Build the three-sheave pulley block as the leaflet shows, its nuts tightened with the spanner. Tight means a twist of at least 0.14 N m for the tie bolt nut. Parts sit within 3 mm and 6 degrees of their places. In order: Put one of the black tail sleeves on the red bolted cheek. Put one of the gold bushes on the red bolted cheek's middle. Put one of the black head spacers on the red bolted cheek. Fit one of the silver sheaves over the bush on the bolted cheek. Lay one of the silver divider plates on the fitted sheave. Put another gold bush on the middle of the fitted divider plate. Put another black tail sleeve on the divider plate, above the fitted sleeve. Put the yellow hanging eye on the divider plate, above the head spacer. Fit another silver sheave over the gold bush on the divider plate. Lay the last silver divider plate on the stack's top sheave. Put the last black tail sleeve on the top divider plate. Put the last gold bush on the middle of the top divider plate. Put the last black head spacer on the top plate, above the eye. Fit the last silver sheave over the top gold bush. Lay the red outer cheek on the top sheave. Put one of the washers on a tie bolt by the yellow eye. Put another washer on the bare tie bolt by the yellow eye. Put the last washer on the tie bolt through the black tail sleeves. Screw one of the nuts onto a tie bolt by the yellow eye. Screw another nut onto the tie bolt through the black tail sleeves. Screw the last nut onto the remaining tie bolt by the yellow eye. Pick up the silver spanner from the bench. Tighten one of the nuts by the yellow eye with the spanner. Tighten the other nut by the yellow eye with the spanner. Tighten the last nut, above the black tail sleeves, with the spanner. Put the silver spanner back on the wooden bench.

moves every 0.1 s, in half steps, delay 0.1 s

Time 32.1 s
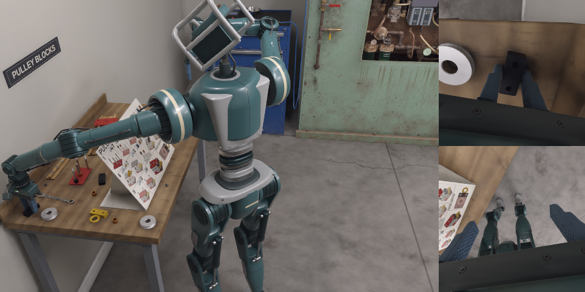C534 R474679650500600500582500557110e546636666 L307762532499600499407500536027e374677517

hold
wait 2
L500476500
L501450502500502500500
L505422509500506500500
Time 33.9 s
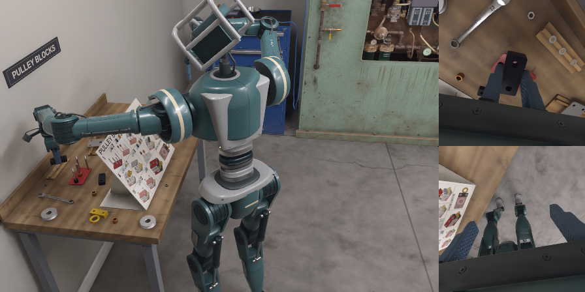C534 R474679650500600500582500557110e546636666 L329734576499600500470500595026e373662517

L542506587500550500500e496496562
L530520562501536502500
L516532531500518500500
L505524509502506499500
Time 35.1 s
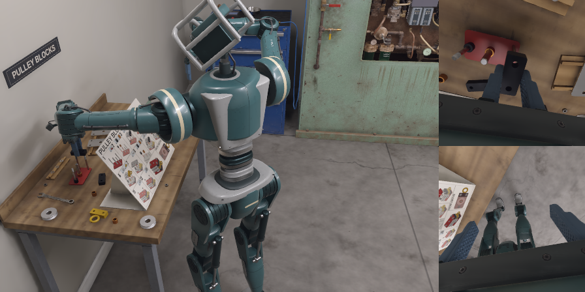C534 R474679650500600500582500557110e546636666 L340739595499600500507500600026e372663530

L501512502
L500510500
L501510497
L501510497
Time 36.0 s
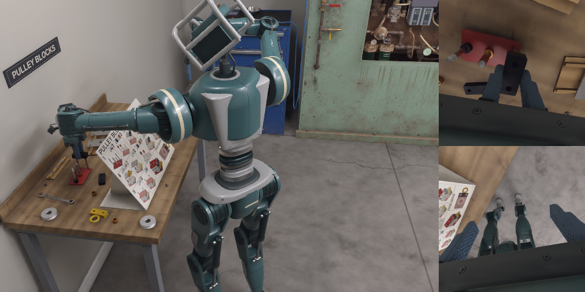C534 R474679650500600500582500557110e546636666 L340743595499600500507500600026e372665531

L500544500
L502560499
L500564500
L500556500
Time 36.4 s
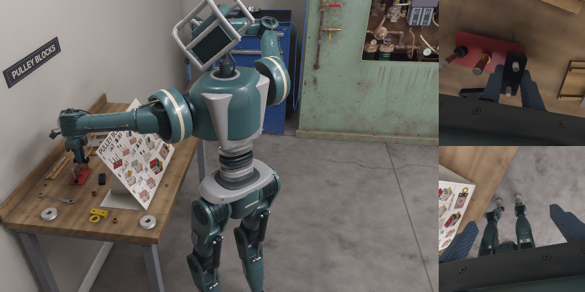C534 R474679650500600500582500557110e546636666 L340751595499600500507500600026e372668533

L500538500
L500518500
hold
hold
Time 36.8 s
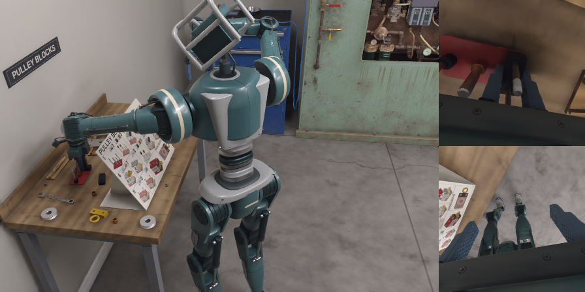C534 R474679650500600500582500557110e546636666 L340760595499600500507500600026e373672535

L500500500500500500510
hold
hold
hold
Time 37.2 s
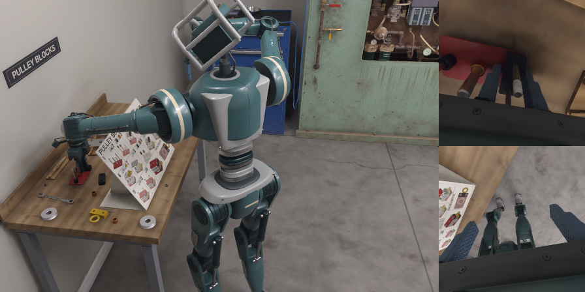C534 R474679650500600500582500557110e546636666 L340760595499600500507500600036e373673535

L502496499
L500476500
L500450500
L500420500
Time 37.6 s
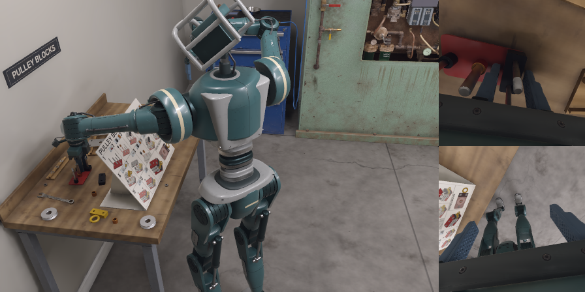C534 R474679650500600500582500557110e546636666 L340758595499600500507500600036e373672535

L499404496500498500538e495454472
L493418471500484500500
L490448440497466499500
L483488413499452498500
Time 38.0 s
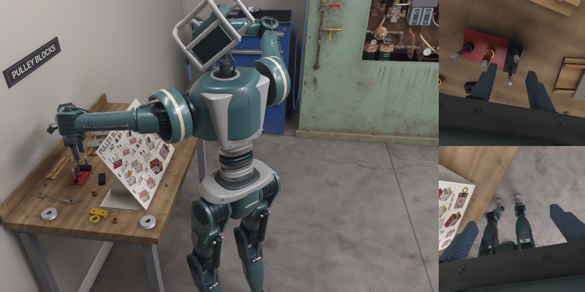C534 R474679651500600500582500557110e546636666 L340740592499600501503499600050e372663528

L479516400500446500500
L477530394500442500500
L480532395500440500500
L480532395500442500500
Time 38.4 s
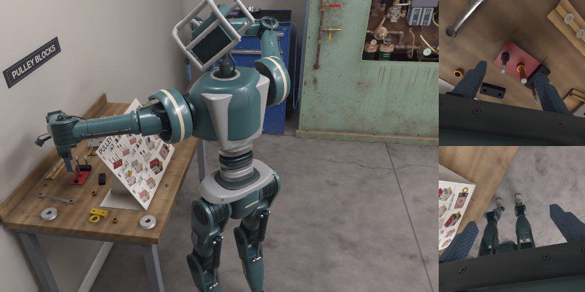C534 R474679650500600500582500557110e546636666 L336741572499600500464499593074e374663512

L477530394500442500500
L477530394500442500500
L478530396500442500500
L480530397499442498500
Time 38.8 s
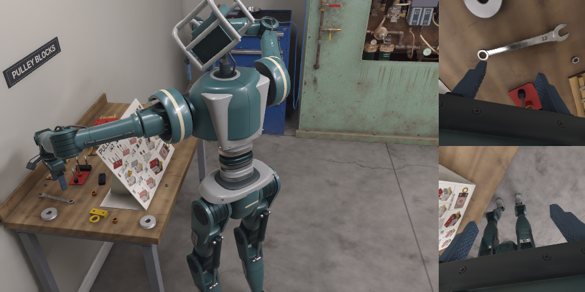C534 R474679650500600500582500557110e546636666 L332748549499600500428499570074e378664498

L482528403500446500500
L483522419500456500500
L488516443500468500500
L493508473500484500500
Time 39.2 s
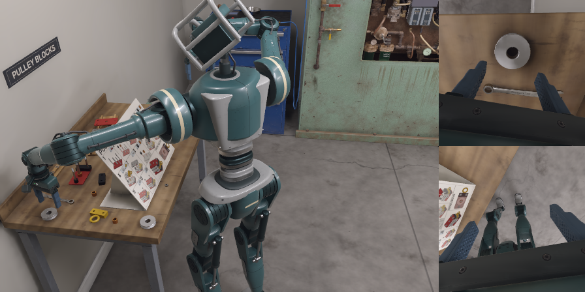C534 R474679650500600500582500557110e546636666 L328753531499600500408499540074e382665490

L498502492
hold
hold
hold
L500514500
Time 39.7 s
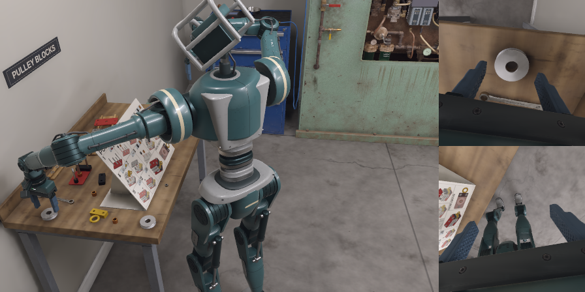C534 R474679650500600500582500557110e546636666 L327755525499600500405499530074e382665489

L500526500
L500532500
L500530500
L500524500
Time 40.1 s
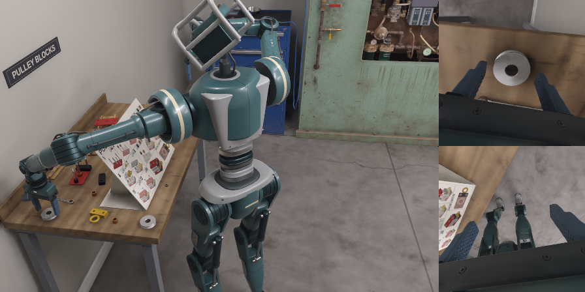C534 R474679650500600500582500557110e546636666 L327759525499600500405499530074e381665492

L500516500
L500508500
hold
hold
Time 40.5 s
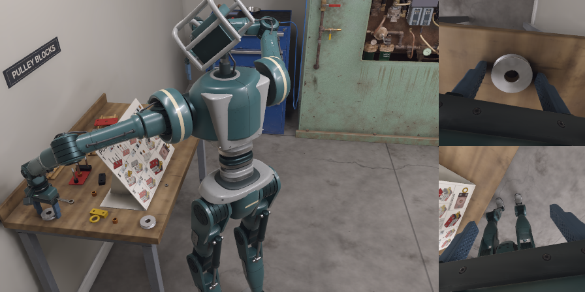C534 R474679650500600500582500557110e546636666 L327763525499600500405499530074e380666493

L500500500500500500475
hold
hold
hold
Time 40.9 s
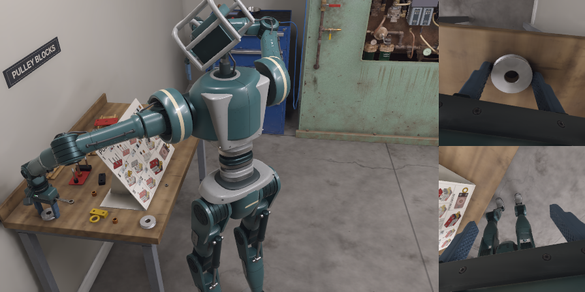C534 R474679650500600500582500557110e546636666 L327763525499600500405499530059e380666493

hold
hold
hold
L500500500500500500490
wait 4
L500476500
L501450502
L504422511
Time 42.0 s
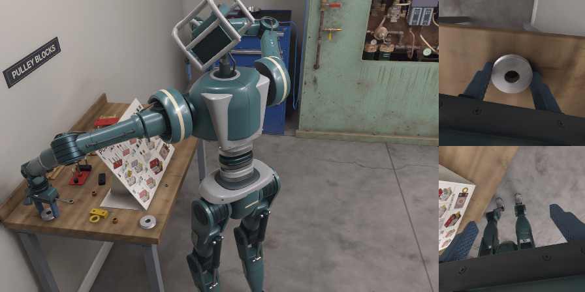C534 R474679650500600500582500557110e546636666 L327763525499600500405500530056e381666493

L508408525500502500500
L511406547500504500500
L514420565500506500500
L518442584499508498500
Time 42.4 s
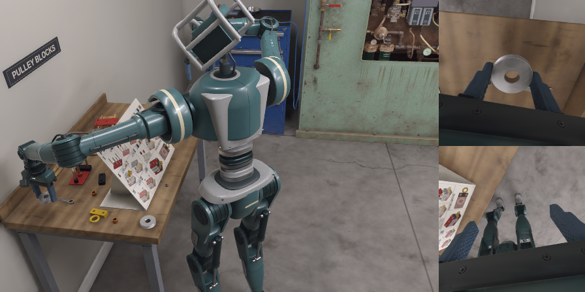C534 R474679650500600500582500557110e546636666 L328743531499600500405499532056e384663487

L522462596499508498500
Re500500500 L524480604500508500500e471494555
L525492607500508500500
L524496608501510502500
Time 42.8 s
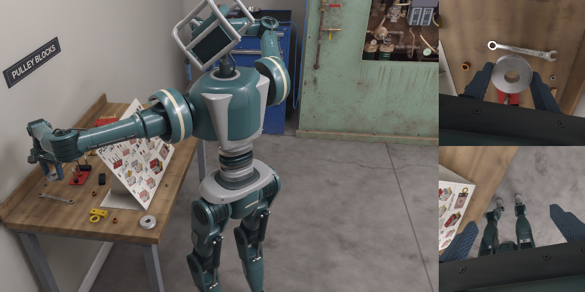C534 R474679650500600500582500557110e546636666 L332735548500600500407500536056e379663495

L525502605500510500500
L525504605502510499500
L522510596500508500500
L515522567500506500500
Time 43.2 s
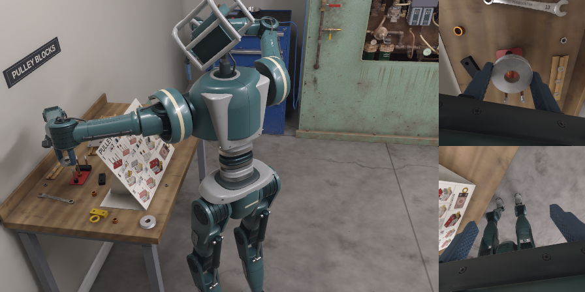C534 R474679650500600500582500557110e546636666 L337734571499600500410499543056e374662511

L509532535
L503526510
hold
hold
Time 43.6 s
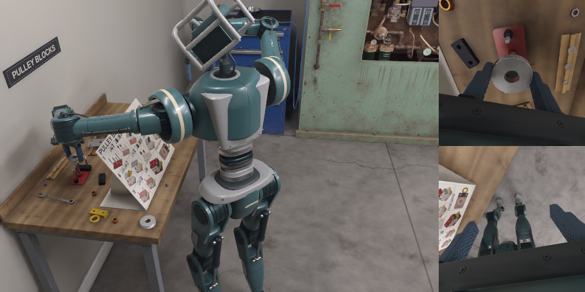C534 R474679651500600500582500557110e546636666 L340739583499600499411500546056e372664519

hold
hold
L500518500
L500538500
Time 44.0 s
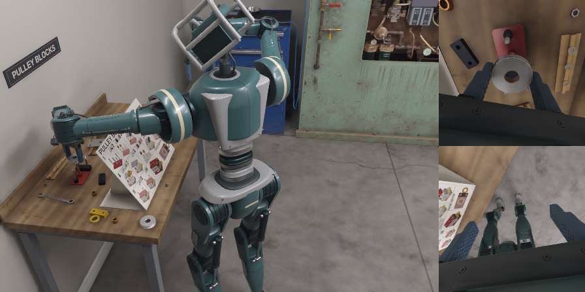C534 R474679650500600500582500557110e546636666 L339740583499600500411499546056e372664519

L500554500
L500560500
L500554500
L501540502
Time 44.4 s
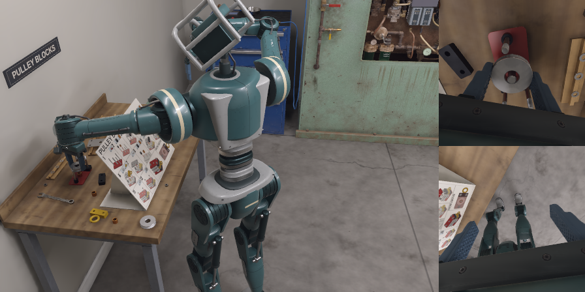C534 R474679650500600500582500557110e546636666 L339750583499600500411500546056e372668522

L501524502
L500516500
L500510500
L500508500
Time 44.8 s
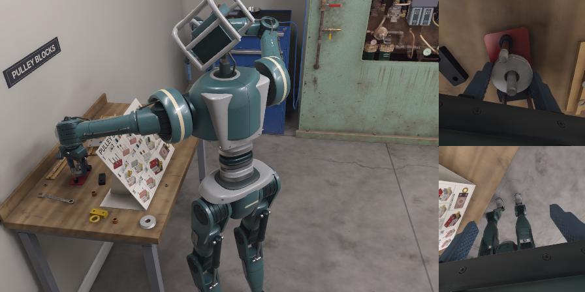C534 R474679650500600500582500557110e546636666 L339757583499600500411499546056e372670524

L500506500
hold
hold
hold
L500504500e499494504
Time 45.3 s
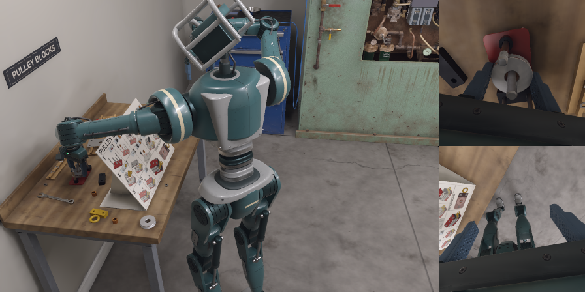C534 R474679650500600500582500557110e546636666 L339758583499600500411499546056e372671524

L500510500
L500512500
L500510500
L500506500
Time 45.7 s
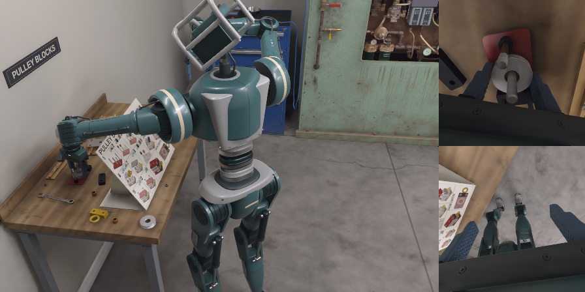C534 R474679650500600500582500557110e546636666 L339759583499600500411499546056e372671525

hold
hold
hold
L500500500500500500510
hold
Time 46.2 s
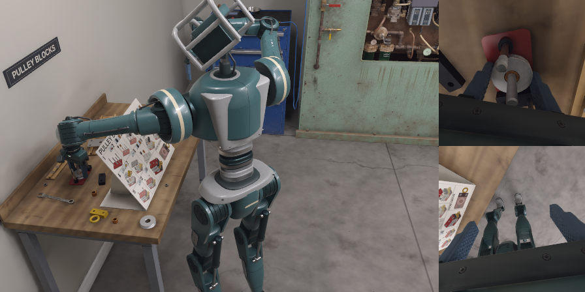C534 R474679650500600500582500557110e546636666 L339760583499600500411499546056e372671526

hold
hold
L500488500
L500464500
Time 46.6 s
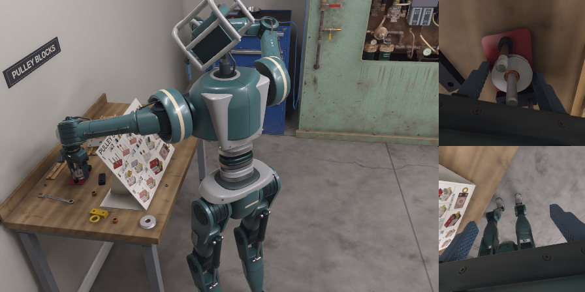C534 R474679650500600500582500557110e546636666 L339760583499600500411499546066e372671526

L500434500
L500410500
L503418501500486500513
L506452505500462500500
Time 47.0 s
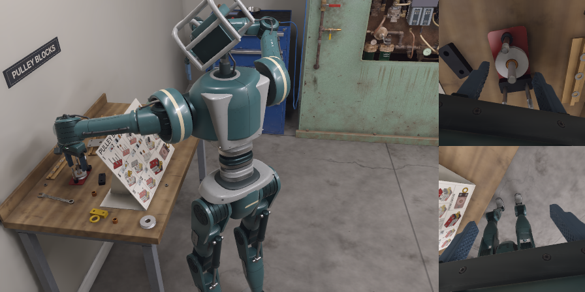C534 R474679650500600500582500557110e546636666 L340750583499600500411499546066e372666521

L509484508500442500500
L512498511500436500500
L512500511500436500500
L512500511500434500500
